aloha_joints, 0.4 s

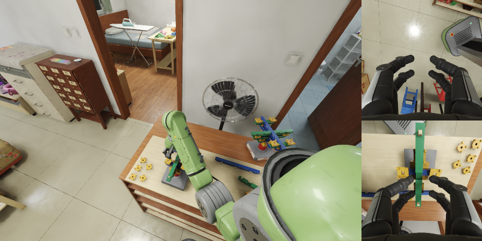R joints -2 -14 64 67 110 160 63, 481 -180 1037, 0 1 -100, 66 75 0, 31, tips 18 -24 147, 18 24 147, -18 24 147, -18 -24 147. L joints 51 -23 79 58 62 -151 69, 327 499 1045, 0 0 -100, -55 -84 0, 31, tips 18 24 146, 18 -23 146, -18 -24 147, -18 24 146. Torso joints 838. Base. Head -25 45. Camera 105 -33 1688, 64 -30 -70, -42 -91 0
[0.885, -0.401, 1.385, 1.004, 1.089, -2.630, 1.196, 0.25, 0.018, 0.024, 0.146, 0.018, -0.023, 0.146, -0.018, -0.024, 0.147, -0.018, 0.024, 0.146, -0.038, -0.240, 1.120, 1.163, 1.915, 2.795, 1.104, 0.25, 0.018, -0.024, 0.147, 0.018, 0.024, 0.147, -0.018, 0.024, 0.147, -0.018, -0.024, 0.147, 0.838, 0.000, 0.000, 0.000, -0.437, 0.779]

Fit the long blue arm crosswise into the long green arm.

[0.886, -0.402, 1.386, 1.005, 1.090, -2.630, 1.195, 0.25, 0.018, 0.024, 0.147, 0.018, -0.023, 0.146, -0.018, -0.024, 0.147, -0.018, 0.023, 0.146, -0.014, -0.045, 1.041, 1.012, 2.014, 2.682, 0.892, 0.16, 0.018, -0.019, 0.146, 0.018, 0.020, 0.146, -0.018, 0.020, 0.146, -0.018, -0.018, 0.146, 0.838, 0.000, 0.000, 0.000, -0.436, 0.779]
